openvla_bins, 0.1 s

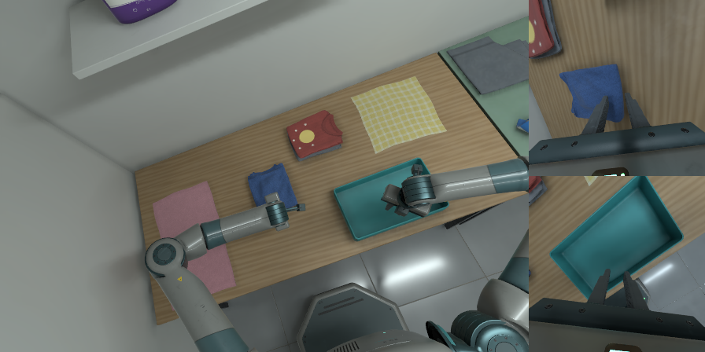R 450 114 1025, 17 29 94, 88 39 -28, 32. L 56 131 1179, 9 5 99, 34 94 -8, 39. Base. Camera 1207, -20 -36 -91

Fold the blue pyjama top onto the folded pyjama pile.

128 128 128 128 128 128 63 128 129 135 123 130 128 77 128 128 128
